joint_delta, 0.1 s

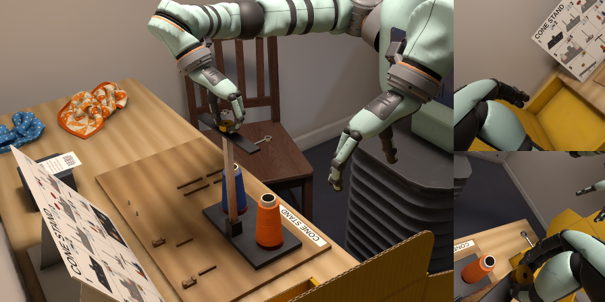R joints 96 35 -56 55 155 -112 -29, 554 -41 300, 0 1 -100, -37 93 1, 22, tips 14 22 104, 20 56 105, 6 57 105. L joints 89 84 -51 113 113 -101 83, 500 269 359, 0 0 -100, -100 0 0, 81, tips 13 10 103, 18 -89 104, 3 -90 105. Torso joints 239. Base. Camera 892 671 747, -36 -76 -54, -88 46 -6

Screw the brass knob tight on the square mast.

R477566494631386660619485t500510498i499493498m500494498 L501500500501501499502500 B500500500
